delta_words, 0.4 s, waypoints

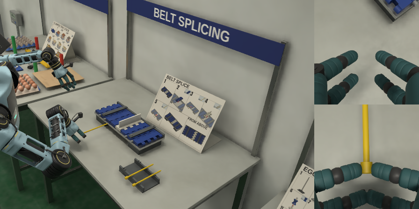R -335 969 1314, 40 85 34, 65 0 -76, 7, tips 19 -11 108, 19 12 109, -19 6 107, -19 -5 107. L -450 834 1633, 51 86 2, 3 0 -100, 22, tips 18 19 131, 19 -19 131, -19 -20 131, -19 19 131. Base. Camera 1003, 3 49 87, 100 -6 0

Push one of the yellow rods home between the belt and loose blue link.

R right 20 away 17 tipaway 0 close 7t500505497i500492494m500493495r500506496 L right 0 open 1i500500500m500500500r500501500 B500500500
